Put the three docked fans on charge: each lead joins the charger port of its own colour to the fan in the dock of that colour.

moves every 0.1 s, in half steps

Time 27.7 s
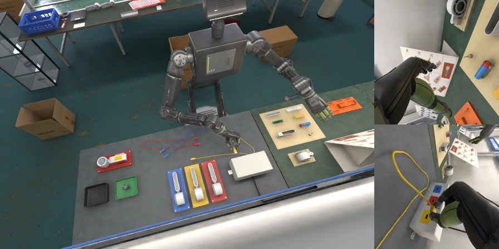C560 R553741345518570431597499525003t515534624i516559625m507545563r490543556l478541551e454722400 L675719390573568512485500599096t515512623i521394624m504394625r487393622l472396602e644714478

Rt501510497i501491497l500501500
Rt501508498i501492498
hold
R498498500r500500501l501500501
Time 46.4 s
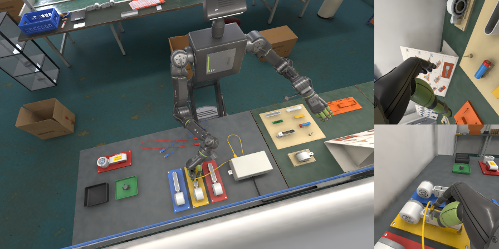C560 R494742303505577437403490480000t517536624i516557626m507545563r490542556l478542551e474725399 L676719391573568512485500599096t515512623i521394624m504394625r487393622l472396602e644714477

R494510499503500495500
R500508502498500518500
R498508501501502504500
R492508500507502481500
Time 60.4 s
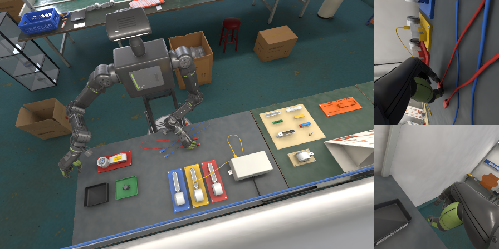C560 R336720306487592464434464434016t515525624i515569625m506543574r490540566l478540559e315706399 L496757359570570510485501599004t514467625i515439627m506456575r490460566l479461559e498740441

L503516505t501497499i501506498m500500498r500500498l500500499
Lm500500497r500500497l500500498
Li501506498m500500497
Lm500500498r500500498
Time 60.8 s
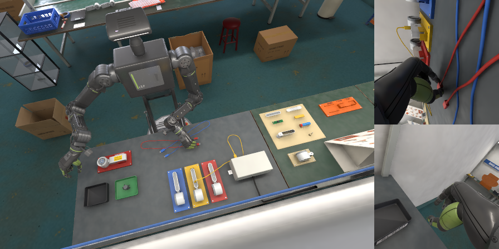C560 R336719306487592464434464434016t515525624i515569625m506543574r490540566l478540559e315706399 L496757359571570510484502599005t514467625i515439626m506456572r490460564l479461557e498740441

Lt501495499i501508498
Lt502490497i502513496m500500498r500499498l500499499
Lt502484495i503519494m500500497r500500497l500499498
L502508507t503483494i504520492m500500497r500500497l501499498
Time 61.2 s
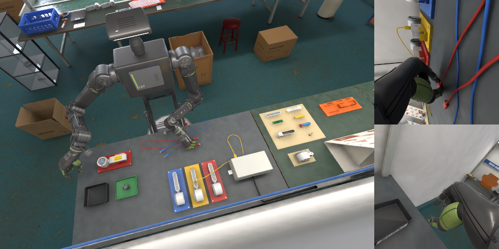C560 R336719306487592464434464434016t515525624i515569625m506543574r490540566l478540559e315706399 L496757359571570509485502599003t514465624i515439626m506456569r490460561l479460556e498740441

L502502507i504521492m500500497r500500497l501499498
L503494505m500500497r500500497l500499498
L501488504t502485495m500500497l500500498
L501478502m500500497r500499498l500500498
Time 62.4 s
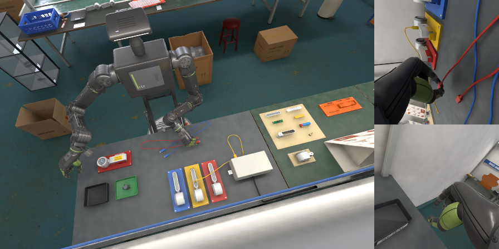C560 R336720306487592464434464434016t515525624i515569625m506543574r490540566l478540559e315706399 L496748360570571511485500599004t515467625i516441626m506455563r490458556l478458551e497740438

L521488499500508500500
L542480498500518500500e551490511
L564474500500530500500e585480530
L581470500500542502500
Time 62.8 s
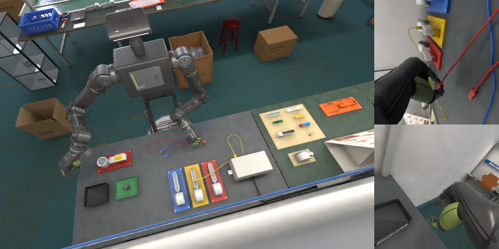C560 R336720306487592464434464434016t515525624i515569625m506543574r490540566l478540559e315706399 L506744359571571499501500600004t515467625i516441626m506455563r490458556l478458551e508738441

L588470502500552502500t501489497i502511497r500499500
L590472502498556501500t501487496i502513496
L588474502498556501500t501485495i503515495
L588478502500556502500t501484494i503516494
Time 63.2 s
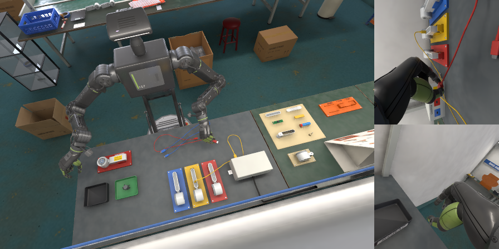C560 R336720306487592464434464434016t515525624i515569625m506543574r490540566l478540559e315706399 L525738357564571470541501591004t515466624i517441626m506455563r490457556l478458551e536722456

L589482500500556502500t501482494i502518493
L587484499500554502500t502482494i502519493r500500499
L566486498499540504500
L544492499499526504500
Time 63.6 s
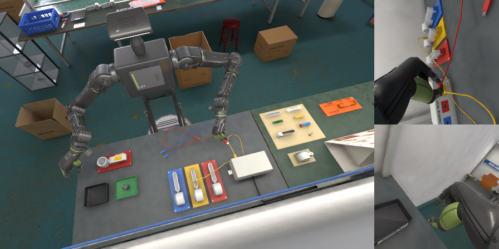C560 R336719306487592464434464434016t515525624i515569625m506543574r490540566l478540559e315706400 L540735356550571450570502572003t514466624i516441626m506455563r490457556l478458551e557689466

L532496498500518502500t502488496i502514495
L530498497500518500500t501492498i501510497
L529496499500518500500
L531496500500518500500i501509497
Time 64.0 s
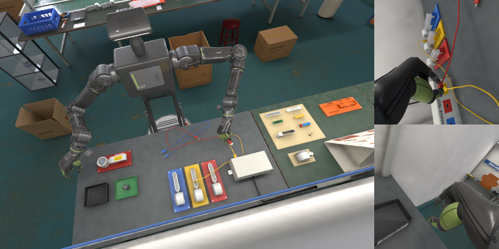C560 R336719306487592464434464434016t515525624i515569625m506543574r490540566l478540559e315706399 L546735355542571444579502561004t514467624i516441626m506455563r490457556l478458551e561674464

L531498500500516500500r500500501
L527498499500512500500
L523498500500512500500
L521498497500512500500
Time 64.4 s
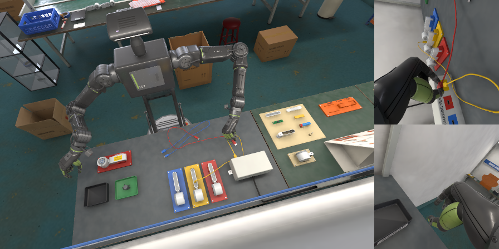C560 R336719306487592464434464434016t515525624i515569625m506543574r490540566l478540559e315706399 L552734354537571440584501554004t514467624i516441626m506455563r490457557l478458551e562670464

L521498497498514500500
L519500497498514501500
L519500497500514502500
L521498497500514500500
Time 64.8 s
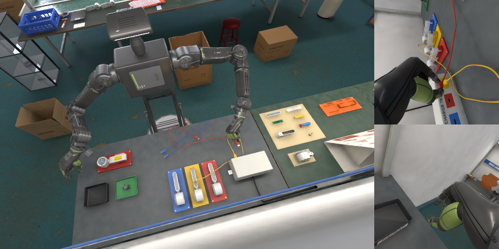C560 R336719306487592464434464434016t515525624i515569625m506543574r490540566l478540559e315706399 L556735353530571436589503545004t514467624i516441626m506455563r490457557l478458551e561674463

L526500494500514500500
L542508488500524500500
L554518481498530500500
L542522480498524500500
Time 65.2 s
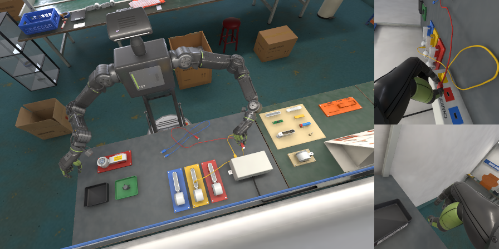C560 R336719306487592464434464434016t515525624i515569625m506543574r490540566l478540559e315706399 L565737350518570431596503529004t514467624i516441626m506455563r490457557l478458551e559686458

L523520483500512500500t502490497
L508510492
Lm500500501
L499498504t501491497
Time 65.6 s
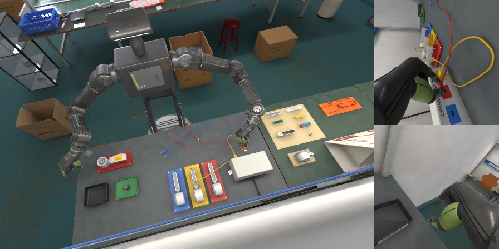C560 R336719306487592464434464434016t515525624i515569625m506543574r490540566l478540559e315706399 L567740348516570431597503525004t515467624i515440626m507455563r490457557l478458551e558692453

hold
hold
L500508498498504500500
L501520496496508499500
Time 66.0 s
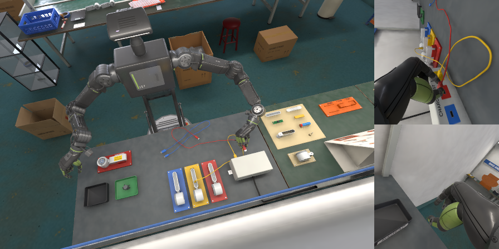C560 R336719306486592464434464434016t515525624i515569625m506543574r490540566l478540559e315706399 L567741348515570430597503524004t515466624i515440626m507455564r490457557l478458551e557693453

L501524494496510499500
L504520493496508499500
L502516490498506500500
L501514490
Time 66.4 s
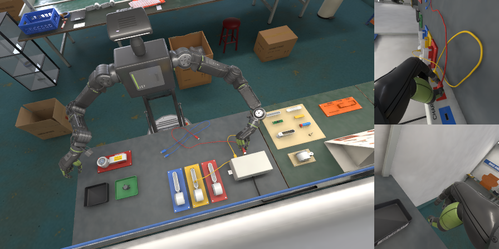C560 R336719306486592464434464434016t515525624i515569625m506543574r490540566l478540559e315706399 L568746346511568428598503518004t515466624i515440626m507455564r490457557l478458551e555697448

L503506488
L503502488
L502498490498500500500
L500498492
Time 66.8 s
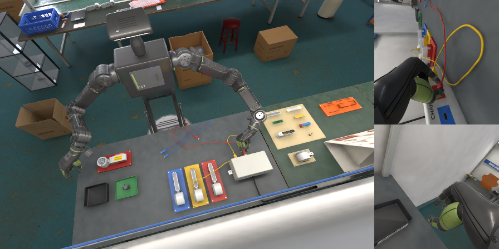C560 R336719306487592464434464434016t515525624i515569625m506543574r490540566l478540559e315706399 L568747343511568427598503518004t515466624i515440626m507455564r490457557l478458551e554699444

L501496494
L501498494
L501496494t500491498
L504494493
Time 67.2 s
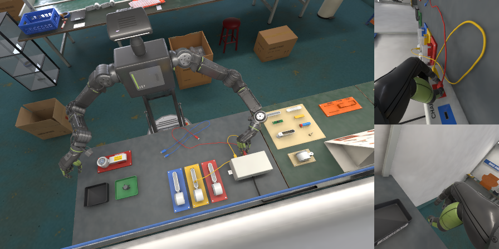C560 R336719306487592464434464434016t515525624i515569625m506543574r490540566l478540559e315706399 L569747342511568427598503518004t515467624i515440626m507455564r490457557l478458551e554699443

Lt499489497i502512496
Lt499488496i502513496m500500499r500500499
Lt500486496i503515495
Lt500485495i503517494
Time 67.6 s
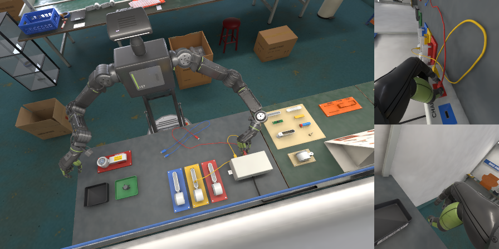C560 R336719306487592464434464434016t515525624i515569625m506543574r490540566l478540559e315706399 L569746342511568428598503518003t515466624i516440626m507455563r490458556l478458551e554699442

Lt501480493i504521492
L499500498500496502500t502475490i504526489
L497500495499494504500i503527488r500499500e503496505
L498498493e502496499
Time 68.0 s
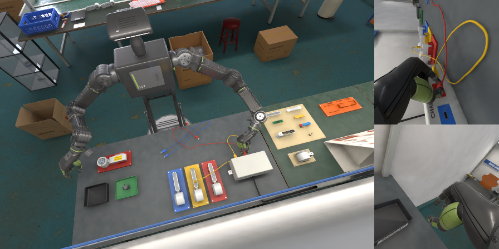C560 R336719306487592464434464434016t515525624i515569625m506543574r490540566l478540559e315706399 L569747341512568428598505520003t514466624i516441626m507455563r490457556l478458551e554699443

L502496490
L505496487
L504496484
L504496484
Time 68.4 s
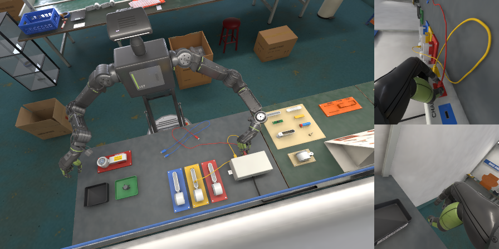C560 R336719306487592463434464434016t515525624i515569625m506543574r490540566l478540559e315706399 L569746341511568428598505520003t516465624i516441626m507455563r490457556l478458551e554699441

hold
L502502492
L499504496
hold
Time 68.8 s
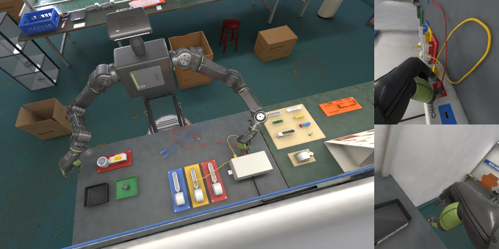C560 R336719306487592464434464434016t515525624i515569625m506543574r490540566l478540559e315706399 L569747341512568428598505520003t516466624i516441626m507455563r490457556l478458551e554699442

hold
hold
L501498496t501481493i504520492
L500496498t500493498i501507498
L500496500t500501500i499499500
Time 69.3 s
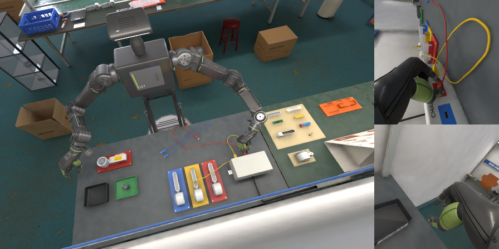C560 R336719306487592464434464434016t515525624i515569625m506543574r490540566l478540559e315706399 L569747341512568428598505521003t516466624i517440626m507455563r490457556l478458551e554699442

L498496501t500503500i499497500
L498498510500498498500t500505500i499496500
L495502521505498497500
L493502527505500495500t500501500i499497499m500500502r500501501l500501501
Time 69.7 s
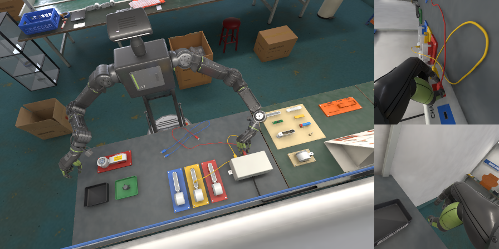C560 R336720306486592464434464434016t515525624i515569625m506543574r490540566l478540559e315706399 L569747342513569429598503522010t516470624i515436626m507455563r490457556l478458551e555698445

L494502525505500495500i500499499m500499504r500500503l500500503
L498500516m500501507r500502506l500502505
L499500506t499500500m500501504r500501503l500501503
Li500501500m500502505r500500502l501502504
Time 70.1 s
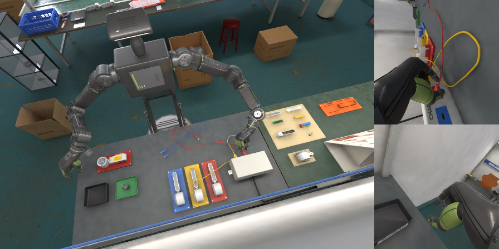C560 R336719306487592464434464434016t515525624i515569625m506543574r490540566l478540559e315706399 L568748346515570431598501522010t516470624i515435625m507456569r490459561l478460556e556697448

Lm500501504r500500502
Ll501501503
Lm500500502r500500502
L497496503m499499502r500500502
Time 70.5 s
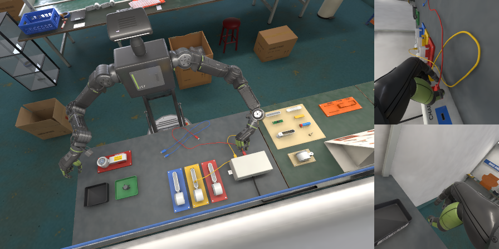C560 R336719306487592464434464434016t515525624i515569625m506543574r490540566l478540559e315706399 L568748346515570431598501522009t515470624i515436625m507457573r490458564l479461559e556697448

L495496503
Lr500501501
Lr500501501
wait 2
L498498501t500496500i500505500r500500501
hold
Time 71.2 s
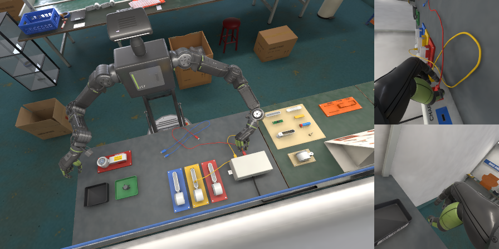C560 R336719306487592464434464434016t515525624i515569625m506543574r490540566l478540559e315706399 L567747346515570431598501522008t515469624i515437626m506456574r490460566l479461559e556697448

Lt500496500i500505500
L498498500i500502500
Lt501491498i502510497m500500499r500500499
Lt500498500i500502500m500501500r499500500
